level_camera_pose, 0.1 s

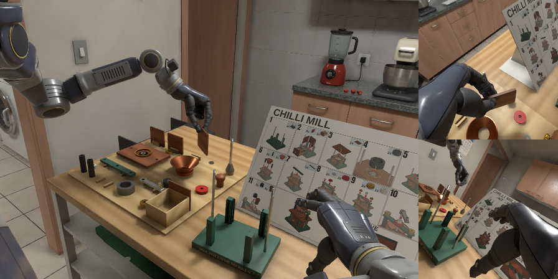R 184 358 417, -17 75 63, 1 -64 77, 96, tips 15 -12 123, 21 106 124, 4 106 125, -13 107 122, -28 104 102. L -13 330 835, 18 91 -38, -91 1 -42, 0, tips 15 -39 124, 24 -53 125, 7 -54 125, -10 -42 56, -22 -41 51. Base. Camera 1392, 1 40 92, 100 -3 0
R546589354483575563501436577096t500500500i500500500m500500500r500500500l500500500 L497583459518591462409501458000t500500500i500500500m500500500r500500500l500500500 B500500500

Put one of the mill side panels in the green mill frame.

L500577447511591459404500473000t502484494i498509496m499507496l501501501
